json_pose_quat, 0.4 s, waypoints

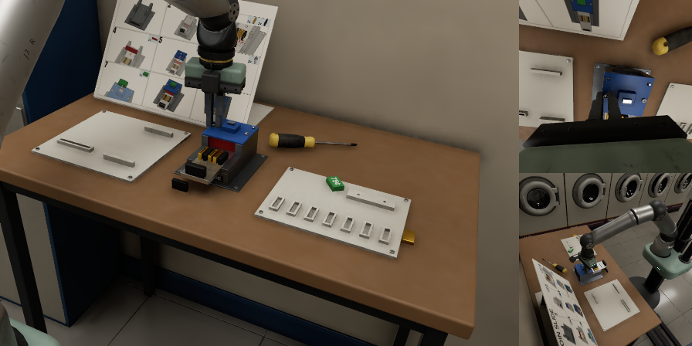R 660 -6 81, 0 0 -100, 21 -98 0, 8. Camera -150 -404 513, 80 29 -52, 38 -92 7
{"arm": {"position": [0.660, -0.006, 0.081], "rotation": [0.002, -0.994, -0.107, -0.001], "gripper": 0.008}}

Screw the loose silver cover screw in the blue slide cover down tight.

{"arm": {"position": [0.660, -0.006, 0.082], "rotation": [0.002, -0.994, -0.107, -0.002], "gripper": 0.023}}
